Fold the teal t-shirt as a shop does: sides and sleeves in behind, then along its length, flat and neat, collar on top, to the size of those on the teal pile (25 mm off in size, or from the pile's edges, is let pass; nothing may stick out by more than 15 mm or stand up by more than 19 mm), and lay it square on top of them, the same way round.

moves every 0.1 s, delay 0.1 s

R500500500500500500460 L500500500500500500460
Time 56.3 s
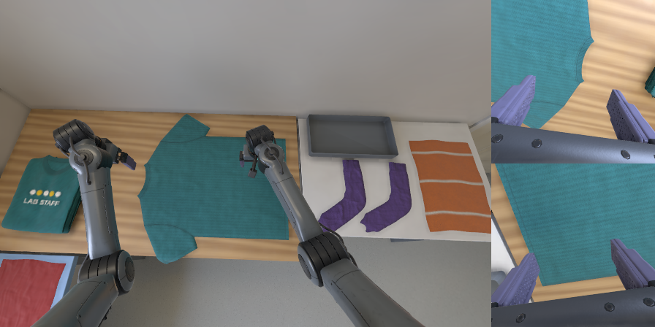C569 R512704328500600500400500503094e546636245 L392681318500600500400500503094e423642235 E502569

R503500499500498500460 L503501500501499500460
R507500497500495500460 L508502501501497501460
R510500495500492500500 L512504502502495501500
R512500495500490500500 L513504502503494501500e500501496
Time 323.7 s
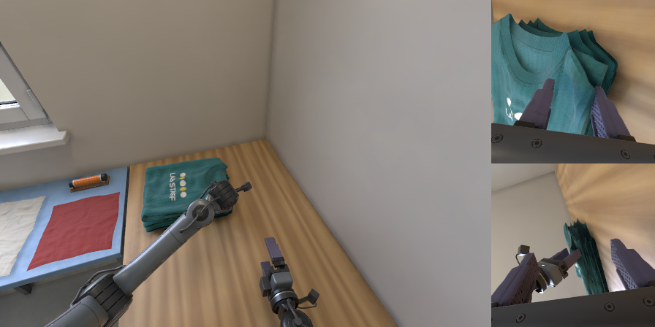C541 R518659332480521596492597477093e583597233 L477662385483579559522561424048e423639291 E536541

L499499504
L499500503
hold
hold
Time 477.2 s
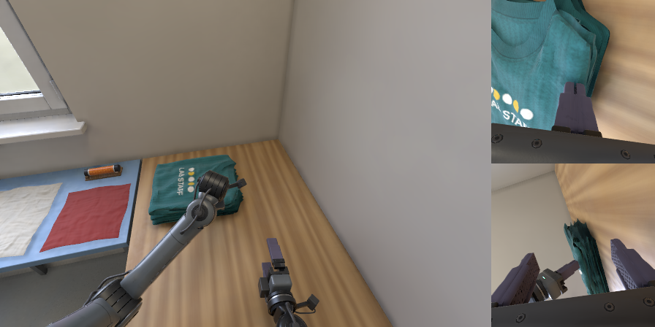C541 R519657330488521597490597478093e581603224 L474658378490588546518548414001e426645289 E541541

L484500495
L485503497
L491508500
L497511503
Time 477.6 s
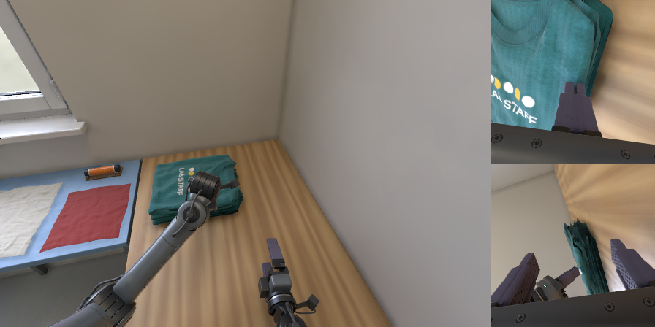C541 R519657330488521597490597478093e582603224 L468658377490588546518547414001e423646287 E541541

L499512504
L499511504
L499507503
hold
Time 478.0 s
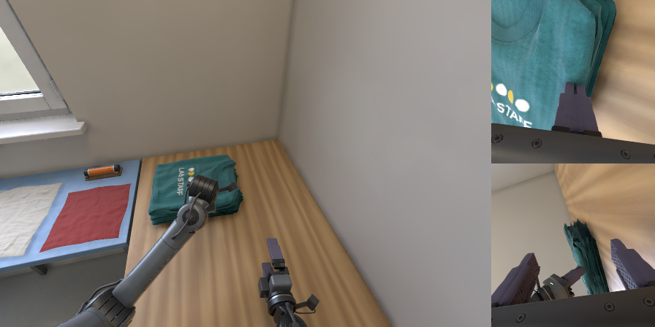C541 R519657330488521597490597478093e582603224 L467663378490588546518547414001e424647285 E541541

L500495499
L501490498
L501487497
L501486496
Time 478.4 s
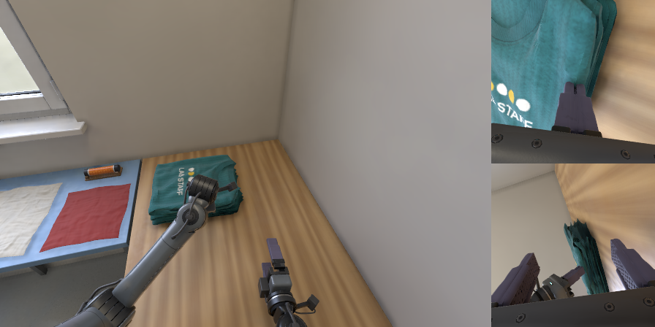C541 R519657330488521597490597478093e582603224 L467661378490588546518547414001e423646286 E541541

L501491497e502500501
hold
hold
hold
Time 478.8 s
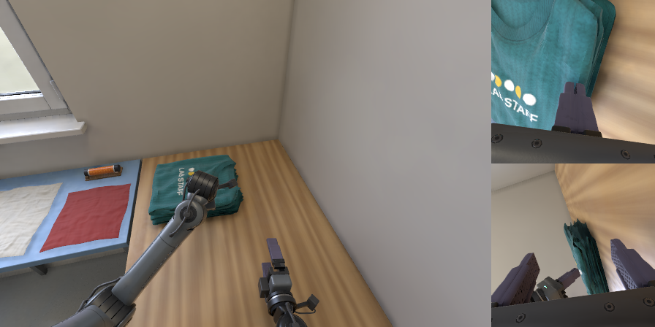C541 R519657330488521597490597478093e582603224 L468658377489588546518547414001e424646286 E541541

L503497503499500500500
L506494506
L509490508499500500500
L510489509
